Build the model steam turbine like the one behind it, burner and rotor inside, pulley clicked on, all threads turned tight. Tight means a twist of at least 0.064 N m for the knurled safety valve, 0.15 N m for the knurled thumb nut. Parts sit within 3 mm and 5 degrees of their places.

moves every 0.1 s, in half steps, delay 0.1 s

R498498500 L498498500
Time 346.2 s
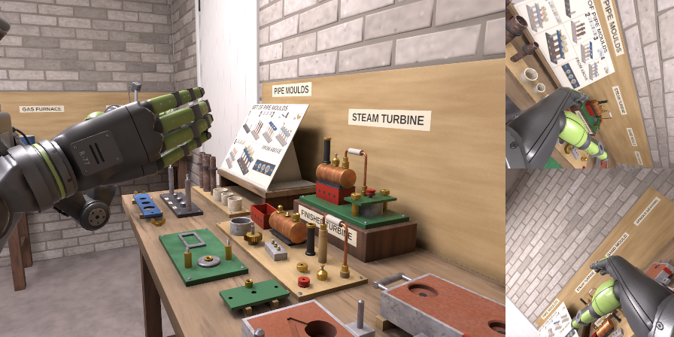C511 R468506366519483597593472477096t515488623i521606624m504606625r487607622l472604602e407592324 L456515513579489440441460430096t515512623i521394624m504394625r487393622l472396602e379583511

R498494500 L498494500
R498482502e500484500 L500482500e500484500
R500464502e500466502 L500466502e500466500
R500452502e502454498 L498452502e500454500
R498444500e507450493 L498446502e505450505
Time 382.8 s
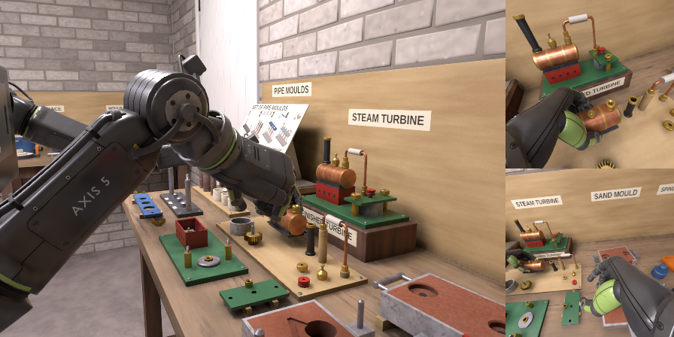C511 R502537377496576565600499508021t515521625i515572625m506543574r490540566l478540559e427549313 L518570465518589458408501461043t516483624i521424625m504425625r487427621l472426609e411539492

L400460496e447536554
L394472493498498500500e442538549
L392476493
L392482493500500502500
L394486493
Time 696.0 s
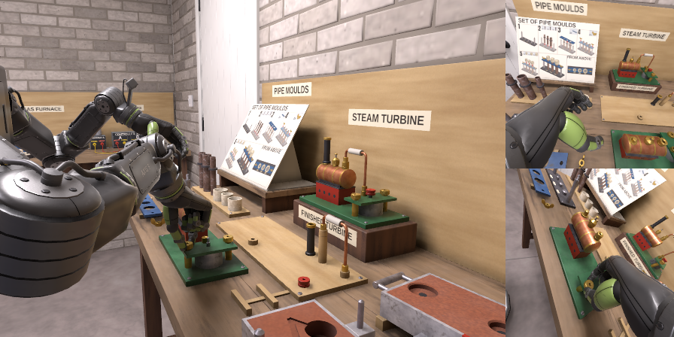C511 R465572425501600502542498591000t514542621i515570624m506545563r490543556l478542550e453530325 L444538501545577454429500430062t515492624i521415625m504414626r487414622l472412609e346542535

R502494502500510500500
R502494500500508498500
R502494500500508498500
R502494500500510500500
R504492500500510500500
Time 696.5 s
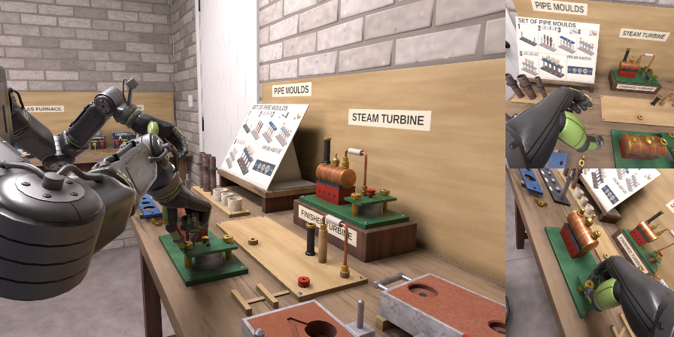C511 R464572425501600502548497588000t513542620i515570624m506545563r490543556l478542550e452531326 L444538501545577454429500430062t515492624i521415625m504414626r487414622l472412609e346542535

R504492500498508498500
R504494500498508498500
R504494500500510498500
R504492500500510500500
R504492500500508500500
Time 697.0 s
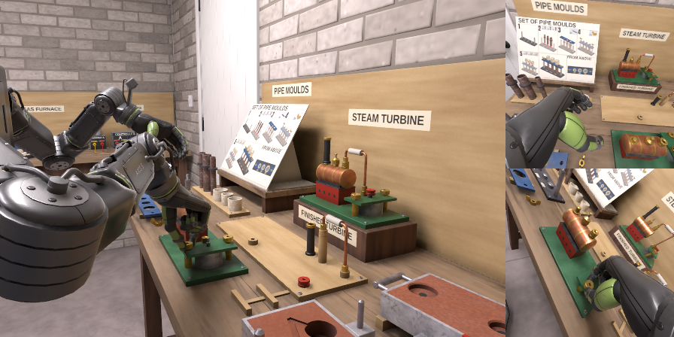C511 R464572425501600502554498584000t513542620i516570624m506545563r490543556l478542550e453532327 L444538501545577454429500430062t515492624i521415625m504414626r487414622l472412609e346542535

Rt514542466i514441459
R504494498500504498500
R504494498500504498500
hold
R504492500500504500500
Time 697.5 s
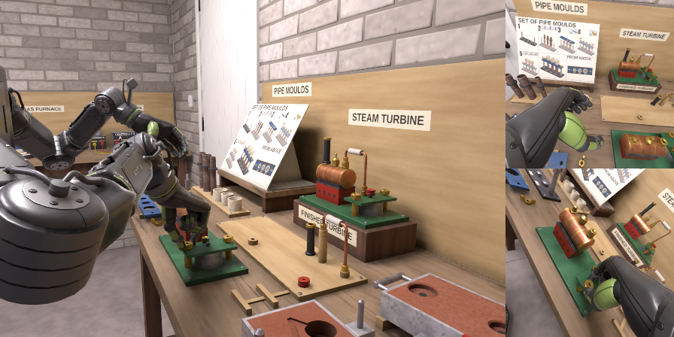C511 R464572425501600502558497582000t516542621i515570624m506545563r490543556l478542550e453532327 L444538501545577454429500430062t515492624i521415625m504414626r487414622l472412609e346542535

hold
R502494500500504498500
R502494500500506498500
hold
R502492500500504500500
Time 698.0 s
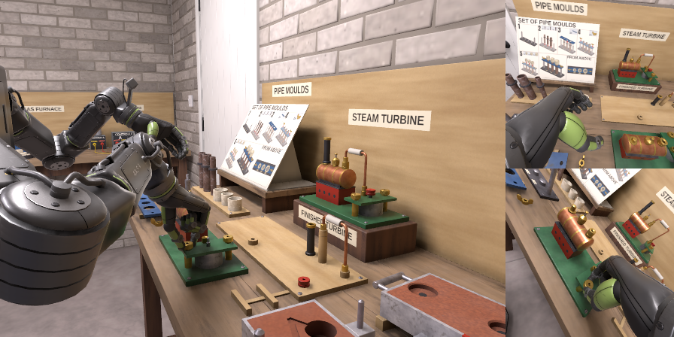C511 R464572425501600502560497580000t517542621i515570624m506545563r490543556l478542550e453533328 L444538501545577454429500430062t515492624i521415625m504414626r487414622l472412609e346542535

hold
R504494500500504500500
hold
R502492500500504498500
R502492500500506498500
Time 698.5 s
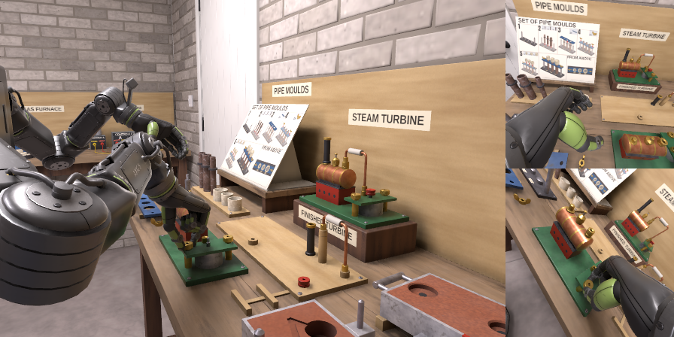C511 R464572425501600502561498579000t517542621i515570624m506545563r490543556l478542550e453533328 L444538501545577454429500430062t515492624i521415625m504414626r487414622l472412609e346542535

hold
R504492500500504500500
R504494500500506500500
R504492500500508498500
R504492500500508498500
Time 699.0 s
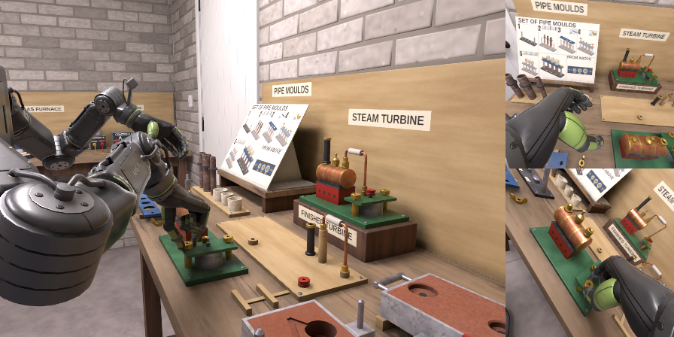C511 R464572425501600502564498577000t517542621i515570624m506545563r490543556l478542550e453533329 L444538501545577454429500430062t515492624i521415625m504414626r487414622l472412609e346542535

R504494500500508498500
hold
R504492498t509543465i515441460
R504492498500502500500
hold
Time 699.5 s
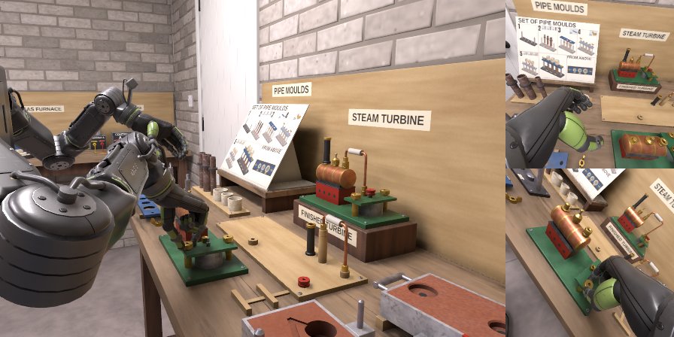C511 R464572425502600502567497574000t517542621i515570624m506545563r490543556l478542550e453534329 L444538501545577454429500430062t515492624i521415625m504414626r487414622l472412609e346542535

Rt508542469i513445466
Rt504521490i505471491
Rt500499500i500501500
Rt500498500i499503500
Rt500498499i498506500
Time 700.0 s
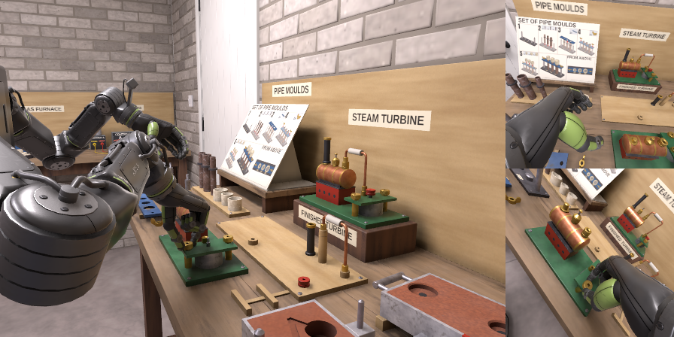C511 R465572425501600502567498574005t516538622i515571624m506545563r490543556l478542550e453534329 L445538501545577454429499430062t515492624i521415625m504414626r487414622l472412609e346542535

Rt500486501i499508501m500499504r500499502l500499501
Rt499482502i500506501m500499506r500498506l501498505
Ri500501500m500500506r500499504l500498504
Rt499493501i500495500m500500506r500497504l501499506
Rm500500505r500498504l500499504
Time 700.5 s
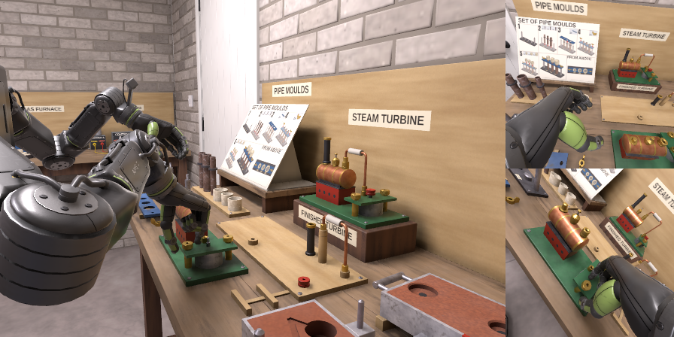C511 R465572425502600502567497574024t515521624i515577625m506544569r490541560l478540555e453534329 L444538501545577454429500430062t515492624i521415625m504414626r487414622l472412609e346542535

Rt500500501m500500504l501499504
Rl500500502
Rr500500502
Rm500500501
Rr500501501
Rr500501501
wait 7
R498498500500486500500
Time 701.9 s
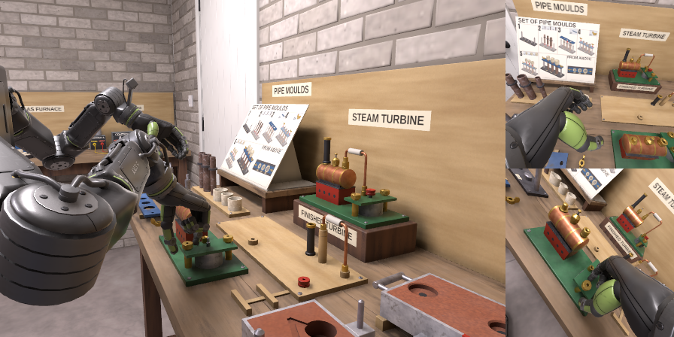C511 R465572425502600502567498574023t515520625i515573625m506544574r490540566l478539559e453534329 L444538501545577454429500430062t515492624i521415625m504414626r487414622l472412609e346542535

R498498500500472500500
R498498498500468500500
R498498498500466500500
R498500498500466500500
R498498500500468500500
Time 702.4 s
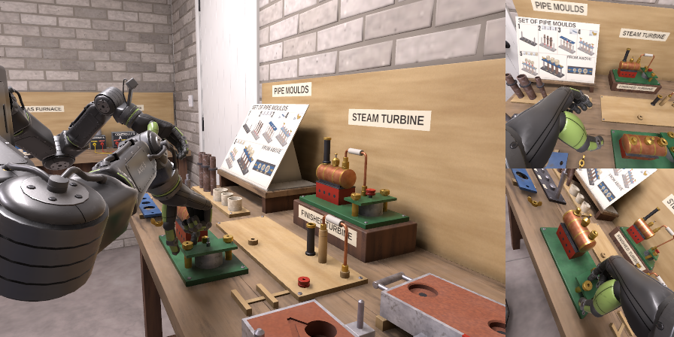C511 R465572425501600502549498587023t515520625i515573625m506544574r490540566l478539559e453531326 L444538501545577454429500430062t515492624i521415625m504414626r487414622l472412609e346542535

R498498500500468500500
R498498498500468500500
R498498498500468500500
R498498500500468500500
R498498500500466498500
